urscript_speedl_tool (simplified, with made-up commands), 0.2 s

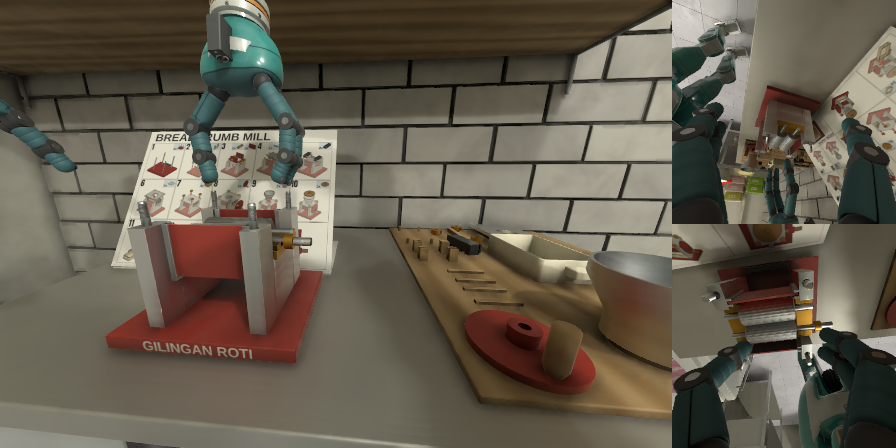R -107 2 268, -2 99 -14, 99 0 -16, 74, tips 0 -45 145, 12 47 147, -12 46 147. L -331 -9 220, 41 91 9, -22 0 98, 126, tips 0 75 146, 12 -74 147, -12 -74 147. Base. Head -20 14. Camera 186, 0 24 97, 100 0 0

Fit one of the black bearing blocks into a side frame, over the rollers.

right: speedl(in_tool([0.126, 0.166, -0.010, -0.01, 0.05, -0.12]), a=5)
right: rq_move(129)
right: set_thumb([0.000, 0.000, 0.000])
right: set_index([0.000, -0.040, 0.000])
right: set_middle([0.000, -0.037, 0.000])
left: speedl(in_tool([0.000, 0.000, 0.000, 0.00, 0.00, 0.00]), a=5)
left: rq_move(1)
left: set_thumb([0.000, 0.000, 0.000])
left: set_index([0.000, 0.000, 0.000])
left: set_middle([0.000, 0.000, 0.000])
set_base([0.000, 0.000, 0.00])
set_head([0.00, 0.00])
